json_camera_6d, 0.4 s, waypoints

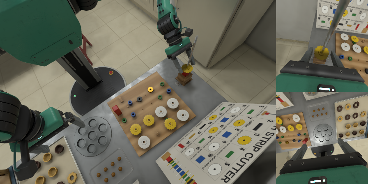R -221 131 427, 12 43 90, -81 56 -16, 110. L 230 -120 682, 49 82 29, -83 54 -14, 63. Camera 1457, -13 -43 -90
{"right": {"position": [-0.221, 0.131, 0.427], "rotation": [0.571, 0.708, -0.417, -0.812, 0.563, -0.156], "gripper": 0.110}, "left": {"position": [0.230, -0.120, 0.682], "rotation": [0.269, 0.170, -0.948, -0.829, 0.542, -0.138], "gripper": 0.063}}

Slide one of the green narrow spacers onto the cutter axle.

{"right": {"position": [-0.221, 0.130, 0.427], "rotation": [0.571, 0.707, -0.418, -0.811, 0.563, -0.155], "gripper": 0.110}, "left": {"position": [0.169, -0.140, 0.679], "rotation": [0.264, 0.172, -0.949, -0.833, 0.537, -0.135], "gripper": 0.031}}
